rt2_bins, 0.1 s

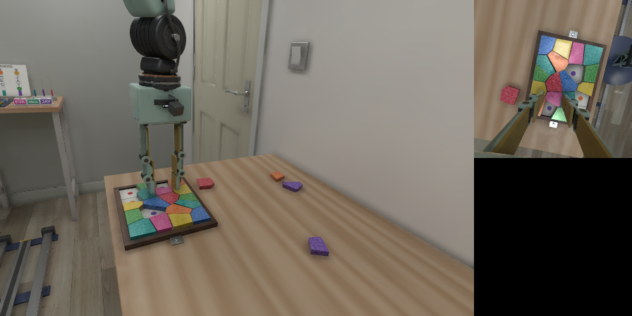R 604 322 45, 0 0 -100, -100 -7 0, 50. Camera 470 -276 356, 47 81 -37, 88 -48 7

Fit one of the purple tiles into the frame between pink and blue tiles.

0 128 128 131 128 128 128 169
